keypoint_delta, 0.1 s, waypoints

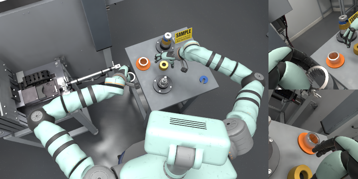R 173 1093 510, -2 100 -4, -93 -1 37, 77, tips 12 -6 104, 18 84 105, 3 84 105. L -4 994 396, 34 94 4, 13 0 -99, 43, tips 12 -9 104, 17 -64 105, 3 -66 105. Base. Camera 1155, 1 95 32, 100 -1 0

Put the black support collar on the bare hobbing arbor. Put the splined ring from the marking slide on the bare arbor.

R498510508512501513499501505t500500500i500499500m500500500 L567500505501499519502498491t502478497i500514497m500508498 B501500499
